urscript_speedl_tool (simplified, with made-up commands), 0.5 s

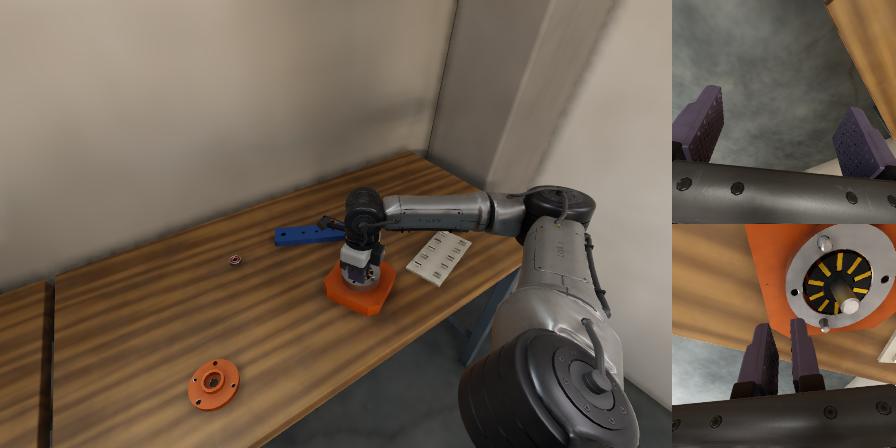R 52 543 474, 0 100 0, 45 0 89, 15. L -366 359 -72, 0 100 0, 26 0 97, 94. Base. Head -75 40. Camera 1517, 0 65 76, 100 0 0

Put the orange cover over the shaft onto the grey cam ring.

right: speedl(in_tool([0.112, -0.200, 0.040, -0.01, 0.00, 0.03]), a=5)
right: rq_move(100)
left: speedl(in_tool([0.000, 0.000, 0.000, 0.00, 0.00, 0.00]), a=5)
left: rq_move(0)
set_base([0.000, 0.000, 0.000])
set_head([0.00, 0.00])
